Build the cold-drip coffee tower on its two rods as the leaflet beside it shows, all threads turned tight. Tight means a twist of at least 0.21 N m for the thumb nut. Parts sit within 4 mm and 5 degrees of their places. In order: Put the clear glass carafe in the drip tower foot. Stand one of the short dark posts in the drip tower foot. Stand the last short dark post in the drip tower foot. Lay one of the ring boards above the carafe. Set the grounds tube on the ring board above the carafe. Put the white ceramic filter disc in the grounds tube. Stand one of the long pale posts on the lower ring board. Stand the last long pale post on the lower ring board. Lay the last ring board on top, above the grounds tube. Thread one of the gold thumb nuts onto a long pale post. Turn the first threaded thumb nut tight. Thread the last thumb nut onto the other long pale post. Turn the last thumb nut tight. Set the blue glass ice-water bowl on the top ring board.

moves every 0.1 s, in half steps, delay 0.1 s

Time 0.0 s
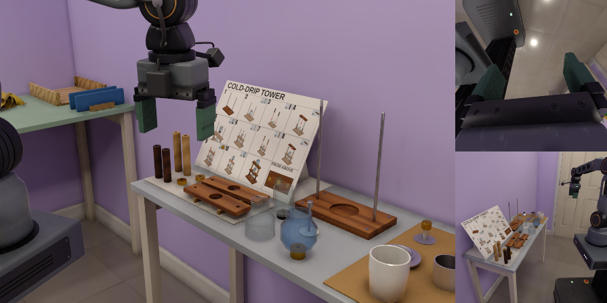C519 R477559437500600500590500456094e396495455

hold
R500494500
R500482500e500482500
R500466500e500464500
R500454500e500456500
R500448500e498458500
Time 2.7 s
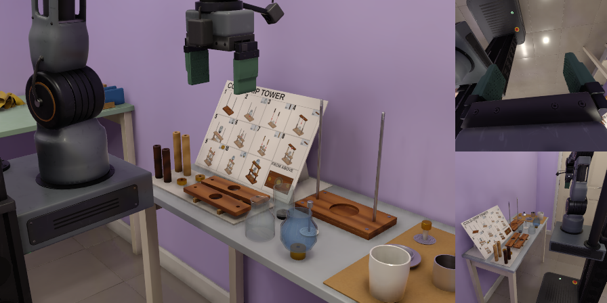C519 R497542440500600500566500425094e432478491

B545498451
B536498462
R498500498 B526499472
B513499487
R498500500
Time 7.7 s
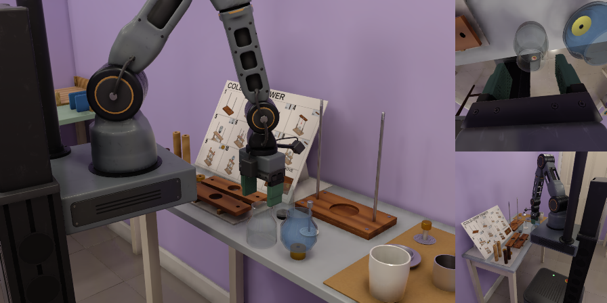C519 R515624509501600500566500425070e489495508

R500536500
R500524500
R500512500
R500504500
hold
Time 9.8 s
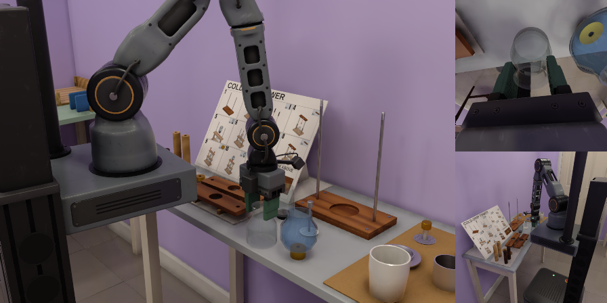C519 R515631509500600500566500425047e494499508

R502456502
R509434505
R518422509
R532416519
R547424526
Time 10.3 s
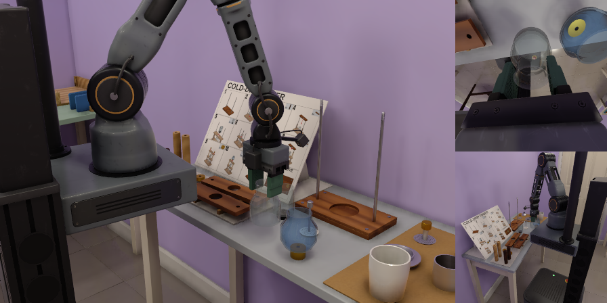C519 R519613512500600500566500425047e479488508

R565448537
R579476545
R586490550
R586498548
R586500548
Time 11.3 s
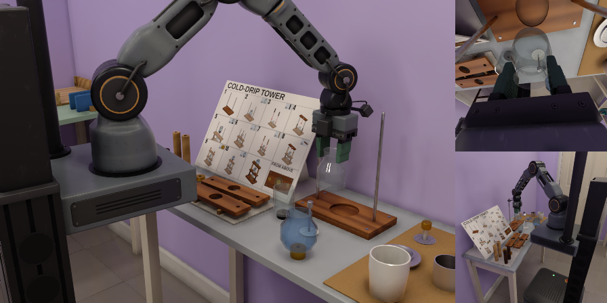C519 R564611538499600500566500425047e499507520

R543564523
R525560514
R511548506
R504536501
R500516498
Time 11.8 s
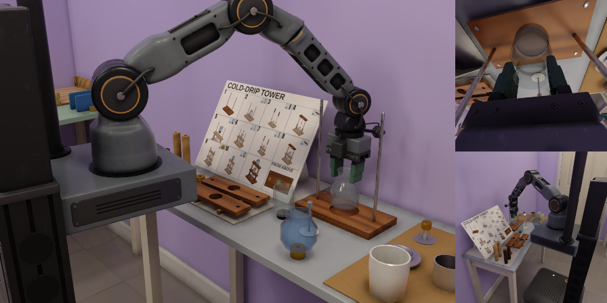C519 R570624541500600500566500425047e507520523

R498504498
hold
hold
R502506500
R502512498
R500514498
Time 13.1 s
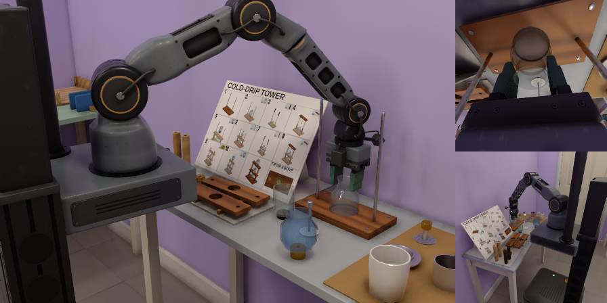C519 R570628540500600500566500425047e508522524

hold
hold
hold
R500488500
R500466500
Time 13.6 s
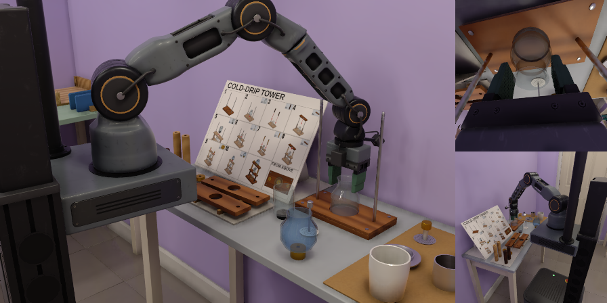C519 R570626540500600500566500425059e508521524

R488446492
R469440475
R454448467500502498478
R447460475499504496500
R445468487501506496500
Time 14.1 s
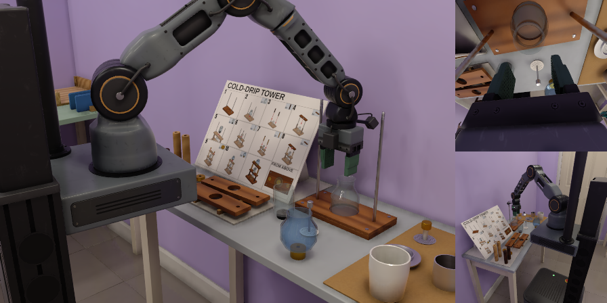C519 R560613535502600500565499424059e499506520

R442470496501508494500
R441472502501508492500
R444474506501508492500
R444474506501510492500
R443476510501510492500
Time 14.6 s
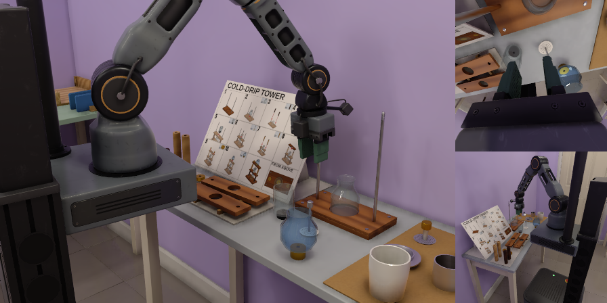C519 R544605535510599501558495419037e485493519

R442482514500510490500
R443486520502512489500
R443488524502512489500
R446492526502512487500
R446496530502514487500
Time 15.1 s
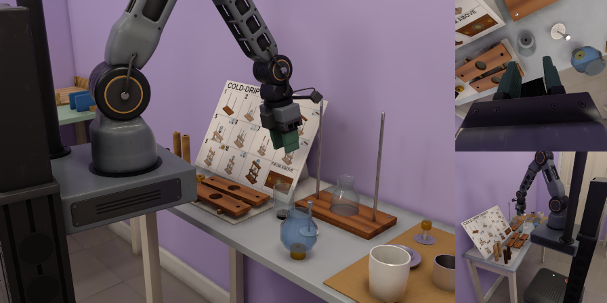C519 R527601541523597500547489412037e472486519

R445498532502514487500
R447500534502514487500
R447500534502514487500
R447500534502514487500
R447500532502514487500
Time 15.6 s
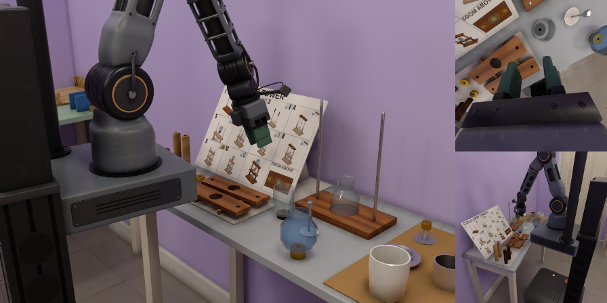C519 R513601550533594498535486407037e462483523

R449500531502514487500
R449500531502514487500
R449500531502514487500
R447498532502514487500
R447500532502516487500
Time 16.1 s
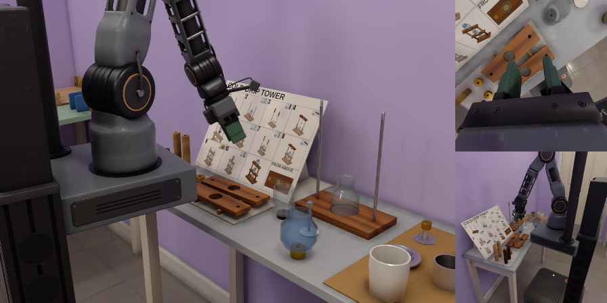C519 R499601559545589494521484404037e454482528

R447500532502514487500
R447500534502514487500
R447498532502514487500
R447500532502514487500
R449500531502514487500
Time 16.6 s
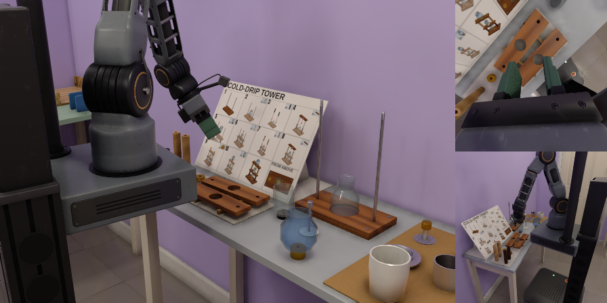C519 R482601569556582488504484401037e447484536

R449498531502512487500
R447498532502512487500
R447500532502514487500
R447500534502514487500
R447500534502512487500
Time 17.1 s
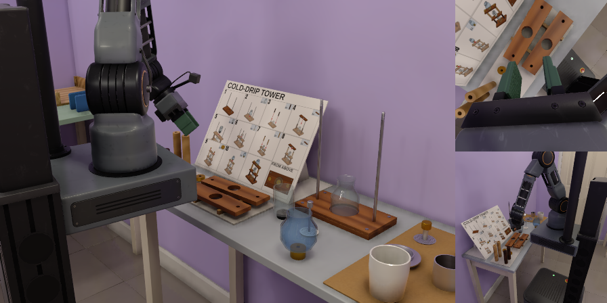C519 R469600577563575483490486402037e439488545

R447500532502512487500
R449502531500514486500
R449504535500514486500
R452510537502512487500
R452514537502512487500
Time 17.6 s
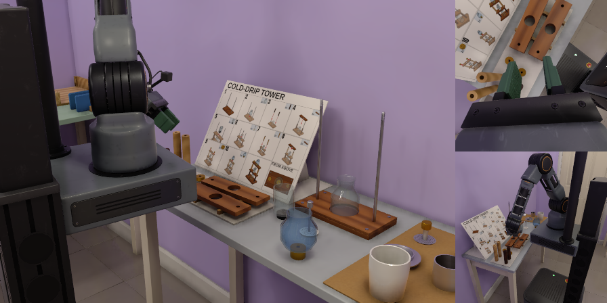C519 R454601587570567475476489404037e429496555

R456516538502514487500
R458520540502514487500
R460526539502512487500
R462530539502512487500
R466534540502512489500
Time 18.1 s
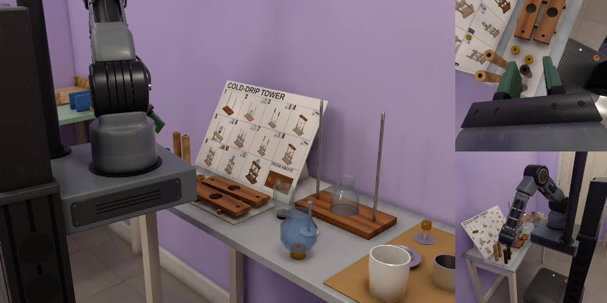C519 R442607598574558467463494407037e420511566

R471536542500510490500
R475538541500510490500
R477542541502510489500
R480538536503508491500
R484530527501506494500
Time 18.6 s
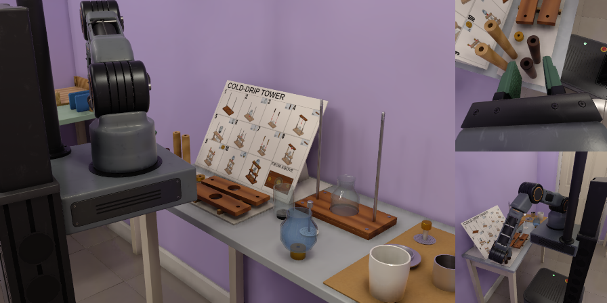C519 R435618609576551460453499411037e416530575

R491520518501504496500
hold
hold
hold
R515508491
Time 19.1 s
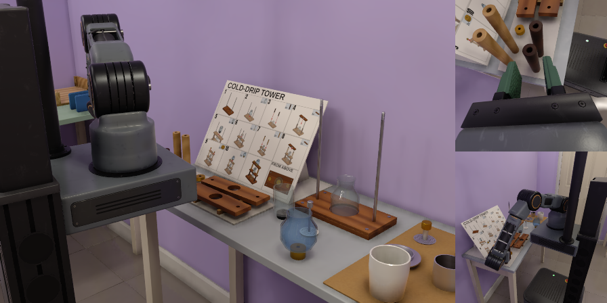C519 R434621611576550459452501412037e415535577

R528518485
R537524479
R537524479
R531520482
R522514488
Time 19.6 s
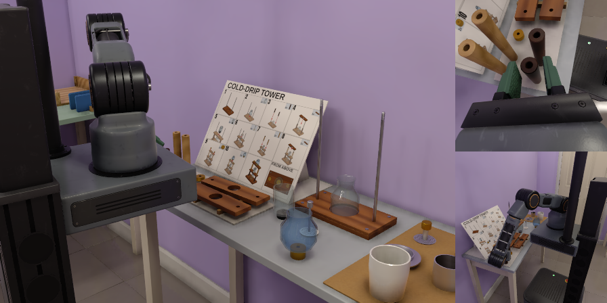C519 R442626606576550459452501412037e419534578

R511508494
R504502497
hold
R500500500500500500463
hold
hold
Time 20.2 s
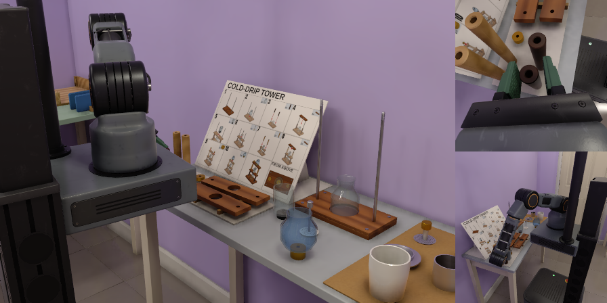C519 R444627605576550459452501412037e420534578

hold
hold
hold
hold
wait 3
R500478500
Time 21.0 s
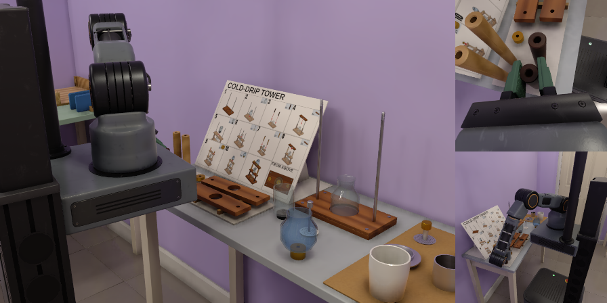C519 R444627605576550459452501412022e420534578

R500452500500498502500
R502426502503490508500
R504410501506480513500
R506402499509474517500
R513402496511474518500
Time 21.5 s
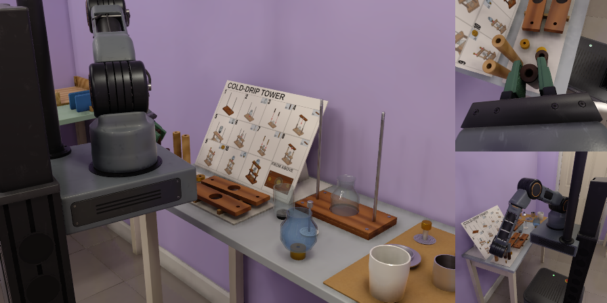C519 R444610606576557469462501408022e422512568

R530410487509476519500
R550420475507476517500
R569442464505480515500
R580464456503484516500
R585472453502484514500
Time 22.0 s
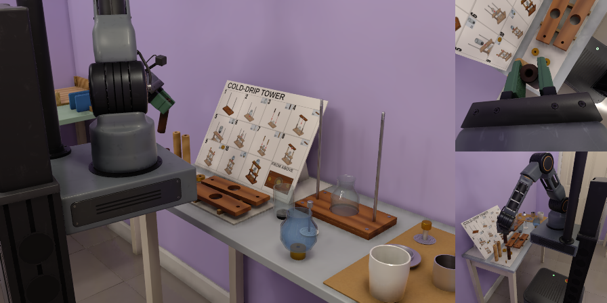C519 R457589599570571490483503402022e434489546

R586472448502486514500
R584472449506486513500
R585474453510486510500
R585474453510488508500
R587472452511490506500
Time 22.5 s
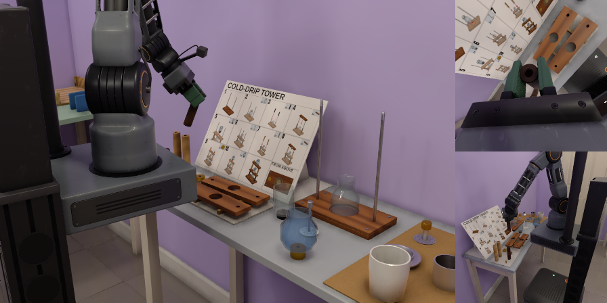C519 R482582585561579504497508400022e444480524

R587472452513490504500
R587472450512490500500
R587470452511492496500
R589470452511492494500
R591470452511490492500
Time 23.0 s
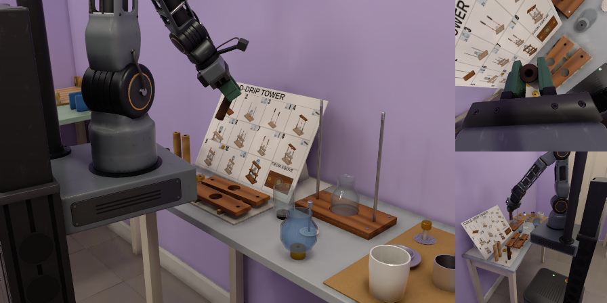C519 R506574571558579519507519402022e442478509

R591468452508490490500
R591468452506490489500
R593468451504488487500
R593468449502488486500
R595468449501488484500
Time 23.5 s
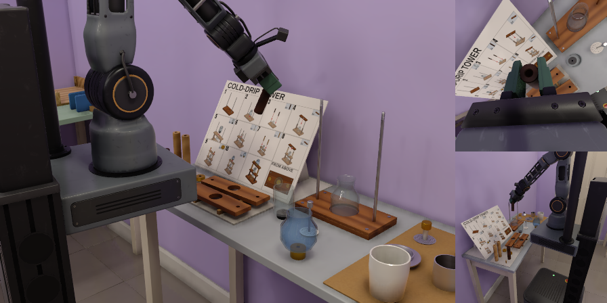C519 R530566557563571531520524405022e444478507

R593468449499486484500
R593468449497484484500
R593466451497484482500
R591468452497484482500
R593468449497484480500
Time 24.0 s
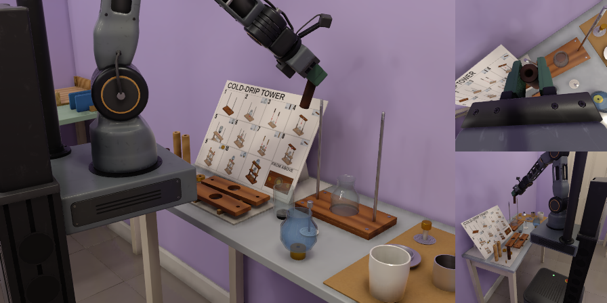C519 R555558544568562540537518409022e455479508

R590468448495484481500
R590468448494484479500
R589472450494484479500
R578486458493484483500
R563502465494486487500
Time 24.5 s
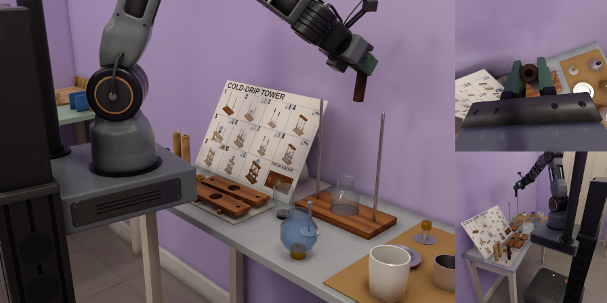C519 R580550529571552548554504416022e472484505

R535518480497492492500
R511526494
R502518502500500500500
hold
R500502500
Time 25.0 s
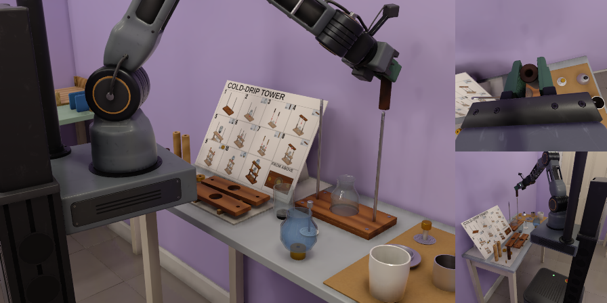C519 R587554526570550551559500419022e478488503

hold
hold
R498504498
R498508498
R500510500
R500512500
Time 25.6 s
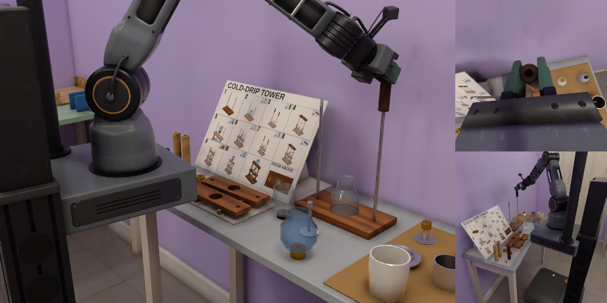C519 R586555526570550551559500419022e479488503

hold
hold
hold
R500520500
R500542500
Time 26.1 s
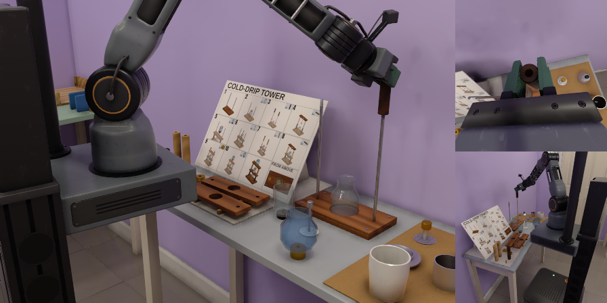C519 R586557526570550551559500419022e480488503

R500562500
R500572500
R500578500
R500580500
R500580500
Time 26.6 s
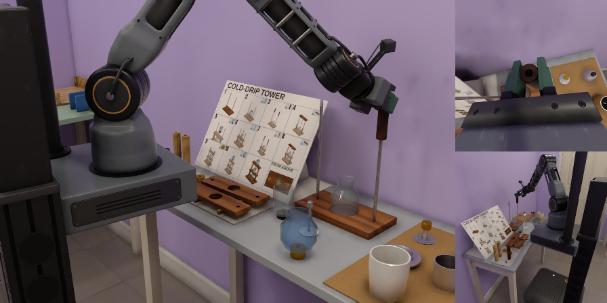C519 R587576526570550551559500419022e490496503

R500580500
R500580500
R498580500
R500578500
R500580500
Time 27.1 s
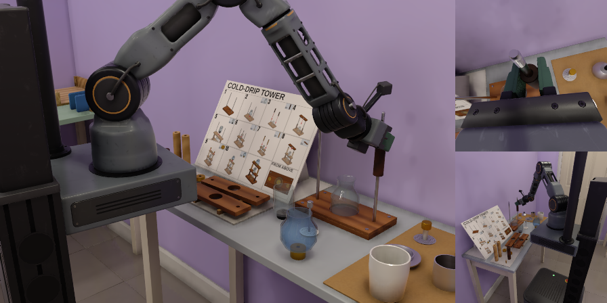C519 R587601526570550551559500419022e502508502

R498580500
R500578500
R500570500
R500558500
R498542498
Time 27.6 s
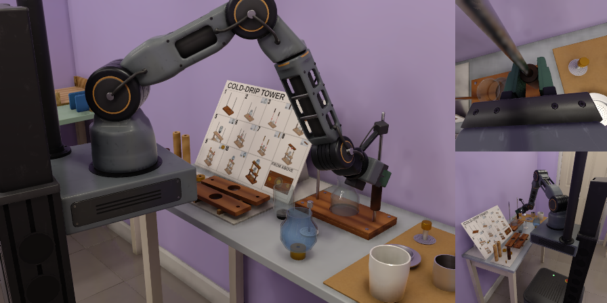C519 R587619526570550551559500419022e511522502

R498526498
R500514500
R500504500
hold
hold
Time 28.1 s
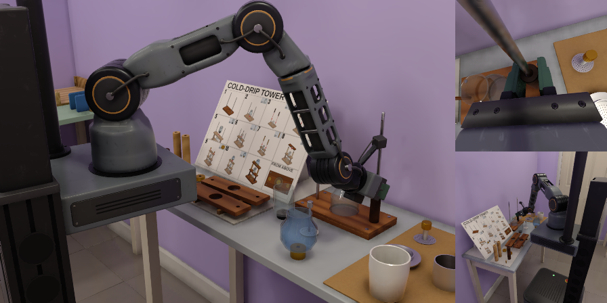C519 R587624526570550551559500419022e512525502

R500502500500500502513
hold
hold
hold
hold
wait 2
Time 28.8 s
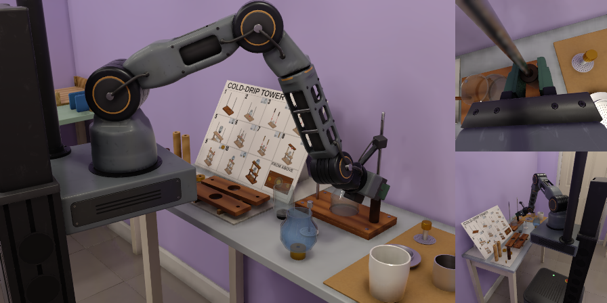C519 R587624526570550551559500419023e512525502

hold
hold
hold
R493490495
R481476487
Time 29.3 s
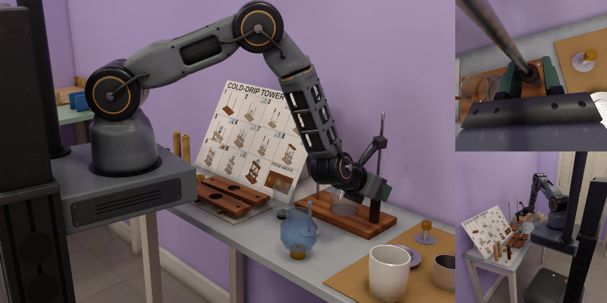C519 R586624525570550551559501419035e512524502

R470456479
R457440473
R449428485501502504503
R446420503500508512500
R445422522501512516500
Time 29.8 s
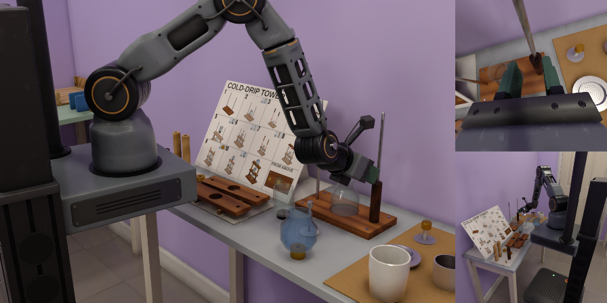C519 R574607521569553549556503417035e500506500

R443424532503512518500
R437430537503512520500
R428440543502512522500
R419458549500512524500
R414476552501512526500
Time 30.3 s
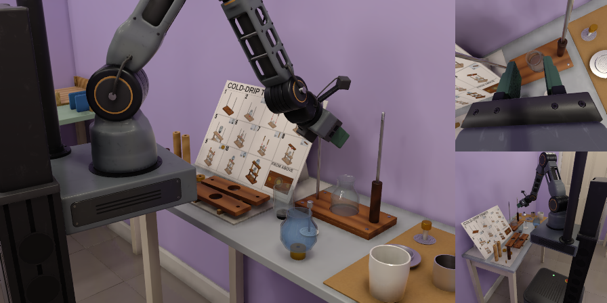C519 R555590532563565542544514411038e477487508

R410490554499514529500
R410498554497514529500
R408502555497512527500
R408504555494512525500
R408506555492512522500
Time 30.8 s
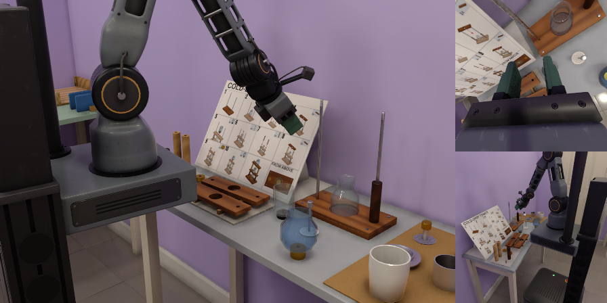C519 R530589546550580532528520406038e459480512

R408504555491510520500
R408506553491508518500
R408506553488508514500
R410506554485508509500
R410504554487508506500
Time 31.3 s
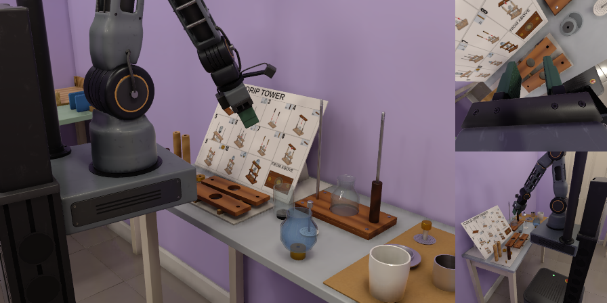C519 R505589561541589519517513402038e448478514

R410502554486506502500
R412502554486506498500
R412502554487506496500
R412502554488506492500
R412504554490506488500
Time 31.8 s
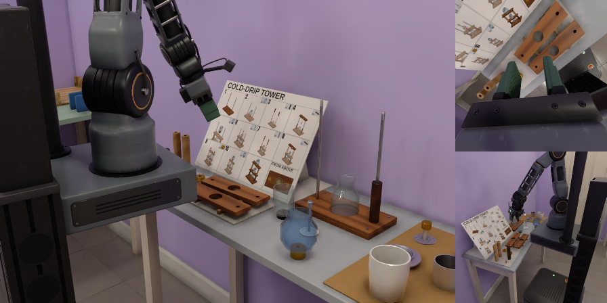C519 R481589575544589505511500401038e445479521

R414512554489506486500
R418522553491508481500
R420532551490510477500
R423544548492512475500
R430556543493512473500
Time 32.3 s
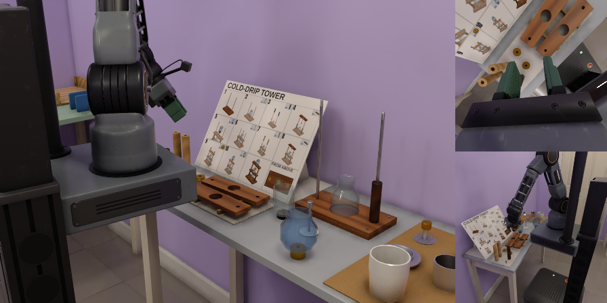C519 R458596589561579492501490401038e435488544

R438564539495512472500
R445572534499514472500
R451572531503514471500
R458566528505514473500
R467554520510514474500
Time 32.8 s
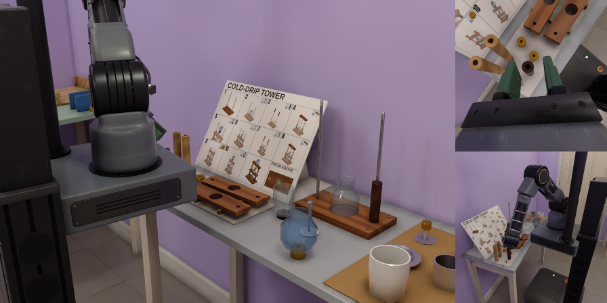C519 R443615599579559482484492402038e418513567

R478536512512514476500
R489520506509510484500
R496508503505504493500
hold
hold
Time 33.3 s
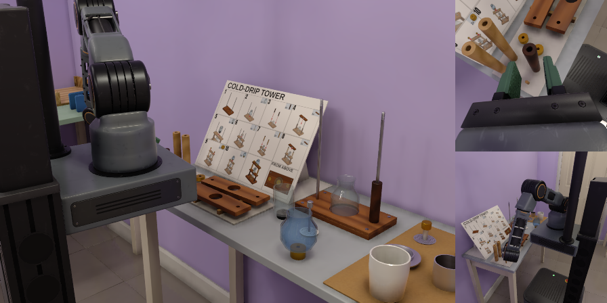C519 R440620601584550480476501403038e414523571

R516508497
R533518492
R541524491
R543524488
R535520492
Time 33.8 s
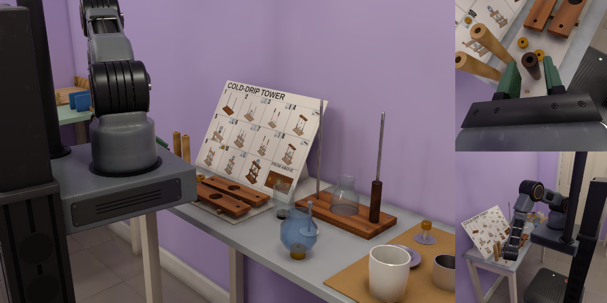C519 R448625599584550480476501403038e418524574

R525514494
R511508496
R504502497
hold
R500500500500500500462
